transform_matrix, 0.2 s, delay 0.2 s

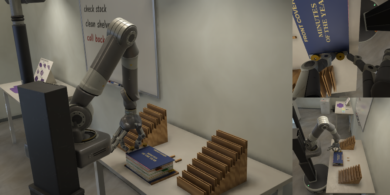R 384 27 115, -6 2 -100, -92 38 6, 34, tips 0 -30 176, 30 125 157, 0 27 178, -30 118 162. Base. Camera -777 -1152 861, 71 64 -28, 66 -75 -6
matrix: -0.380 -0.923 -0.057 0.384 -0.925 0.379 0.021 0.027 0.002 0.061 -0.998 0.115; gripper: 0.034; thumb: 0.000 -0.030 0.176; index: 0.030 0.125 0.157; middle: 0.000 0.027 0.178; ring: -0.030 0.118 0.162
base: 0.000 0.000 0.000

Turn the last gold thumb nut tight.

matrix: -0.383 -0.922 -0.057 0.384 -0.924 0.382 0.021 0.027 0.002 0.061 -0.998 0.115; gripper: 0.023; thumb: 0.000 -0.026 0.176; index: 0.030 0.124 0.157; middle: 0.000 0.021 0.178; ring: -0.030 0.124 0.157
